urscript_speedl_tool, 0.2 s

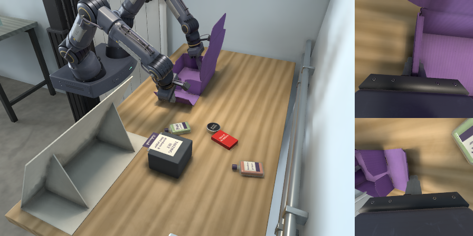R -19 630 920, 17 89 41, -34 45 -83, 0. L 128 669 1288, 29 95 -11, -37 0 -93, 10. Base. Camera 1459, 0 62 78, 100 0 0

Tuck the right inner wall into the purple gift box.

speedl(in_tool([0.001, -0.032, 0.047, 0.73, -0.02, 0.01]), a=5) # right
rq_move(255) # right
speedl(in_tool([0.000, 0.000, 0.000, 0.00, 0.00, 0.00]), a=5) # left
rq_move(234) # left
set_base([0.000, 0.000, 0.00])
